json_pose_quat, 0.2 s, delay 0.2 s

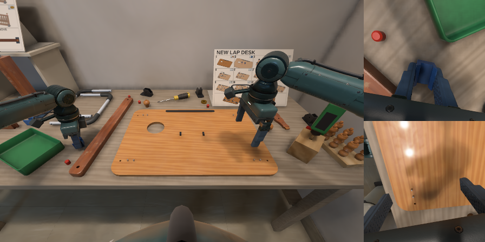R 459 -217 129, 0 0 -100, 100 10 0, 110. L 499 421 19, -9 15 -99, 87 49 0, 27. Base. Head 0 40. Camera 114 0 457, 77 0 -64, 0 -100 0
{"right": {"position": [0.459, -0.217, 0.129], "rotation": [0.001, -0.671, -0.741, 0.000], "gripper": 0.110}, "left": {"position": [0.499, 0.421, 0.019], "rotation": [0.075, -0.502, -0.861, -0.041], "gripper": 0.027}, "base": [0.000, 0.000, 0.000], "head": [0.000, 0.699]}

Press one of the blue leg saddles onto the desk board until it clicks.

{"left": {"position": [0.499, 0.414, 0.045], "rotation": [0.072, -0.528, -0.845, -0.040], "gripper": 0.000}}
